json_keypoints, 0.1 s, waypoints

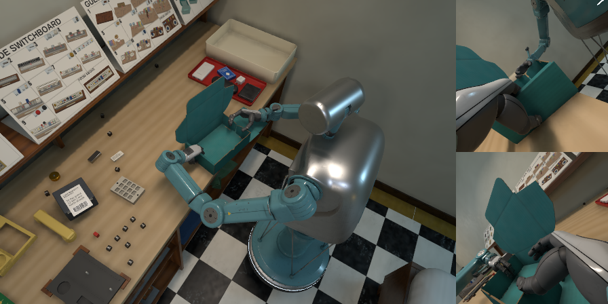R 484 -106 883, 3 100 -7, 99 -2 10, 50, tips 16 15 123, 21 79 126, 4 80 125. L 554 118 828, -6 -34 -94, 17 92 -35, 6, tips 15 -35 123, 21 -56 124, 4 -57 123. Base. Camera 121 792 2017, 23 -53 -81, -86 -50 8
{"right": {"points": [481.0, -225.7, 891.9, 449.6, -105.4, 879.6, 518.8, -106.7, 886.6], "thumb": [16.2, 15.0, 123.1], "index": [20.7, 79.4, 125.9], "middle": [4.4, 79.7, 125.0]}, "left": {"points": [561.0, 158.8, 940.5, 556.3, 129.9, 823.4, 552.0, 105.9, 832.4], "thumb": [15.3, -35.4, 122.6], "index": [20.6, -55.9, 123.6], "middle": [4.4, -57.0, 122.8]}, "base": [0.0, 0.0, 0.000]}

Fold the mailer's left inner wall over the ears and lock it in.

{"right": {"points": [481.7, -226.8, 879.6, 451.1, -106.3, 867.1, 520.8, -108.2, 874.9], "thumb": [-3.0, 16.0, 120.8], "index": [20.7, 79.3, 126.0], "middle": [2.9, 81.5, 125.0]}, "left": {"points": [563.8, 160.4, 941.2, 557.6, 125.2, 826.2, 554.2, 106.9, 833.8], "thumb": [18.4, -56.7, 113.5], "index": [20.2, -46.4, 119.9], "middle": [4.4, -54.1, 122.0]}, "base": [0.2, 0.6, 0.000]}
